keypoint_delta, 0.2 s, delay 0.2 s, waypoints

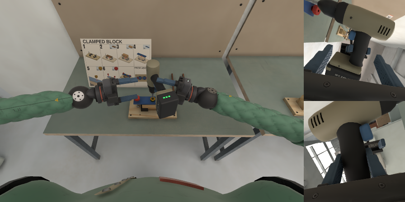R 28 441 391, -97 -11 23, -15 97 -18, 43. L -72 455 385, 95 12 31, 7 -99 15, 83. Base. Head 0 54. Camera 1513, 0 82 58, 100 0 0

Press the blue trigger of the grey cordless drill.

R500497502499506498501496500 L569513515486479509498473539 B500500501 E505496
